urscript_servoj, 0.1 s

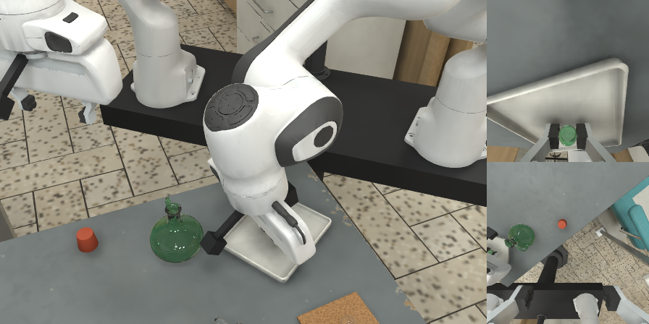R joints 9 2 5 112 0 66 14, 609 -226 238, 0 0 -100, 0 -100 0, 80. L joints 3 29 30 110 -18 61 6, 547 68 22, -20 16 -97, -61 -79 0, 18. Camera 1066 189 643, -71 -23 -67, -31 95 0
servoj([0.1588, 0.0345, 0.0818, 1.9552, -0.0031, 1.1519, 0.2422]) # right
rq_move(0) # right
servoj([0.0567, 0.5060, 0.5315, 1.9235, -0.3123, 1.0616, 0.0962]) # left
rq_move(196) # left

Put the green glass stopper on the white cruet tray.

servoj([0.0567, 0.5066, 0.5311, 1.9251, -0.3131, 1.0580, 0.0964]) # left
rq_move(149) # left
